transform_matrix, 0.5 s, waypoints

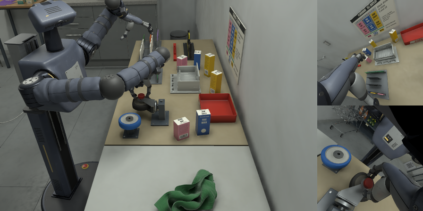R 427 30 118, 0 0 -100, -98 -20 0, 43, tips 15 18 124, 24 76 126, 6 76 125, -10 40 61, -22 40 55. L 346 292 301, 0 0 -100, -79 -61 0, 96, tips 15 36 106, 21 -129 107, 4 -130 108, -13 -131 104, -31 -125 83. Base. Camera 776 -1053 801, -20 81 -55, 98 22 -3
right matrix: 0.197 -0.980 0.000 0.427 -0.980 -0.197 0.004 0.030 -0.004 -0.001 -1.000 0.118; gripper: 0.043; thumb: 0.015 0.018 0.124; index: 0.024 0.076 0.126; middle: 0.006 0.076 0.125; ring: -0.010 0.040 0.061; little: -0.022 0.040 0.055
left matrix: 0.610 -0.793 -0.001 0.346 -0.793 -0.610 -0.001 0.292 0.000 0.002 -1.000 0.301; gripper: 0.096; thumb: 0.015 0.036 0.106; index: 0.021 -0.129 0.107; middle: 0.004 -0.130 0.108; ring: -0.013 -0.131 0.104; little: -0.031 -0.125 0.083
base: 0.000 0.000 0.000

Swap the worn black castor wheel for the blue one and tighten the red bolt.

right matrix: -0.458 -0.889 0.003 0.427 -0.889 0.458 -0.002 0.030 0.001 -0.004 -1.000 0.118; thumb: 0.016 0.017 0.124; middle: 0.007 0.076 0.125; ring: -0.010 0.040 0.065; little: -0.021 0.038 0.058
left thumb: 0.015 0.037 0.107; ring: -0.013 -0.131 0.105; little: -0.031 -0.125 0.084
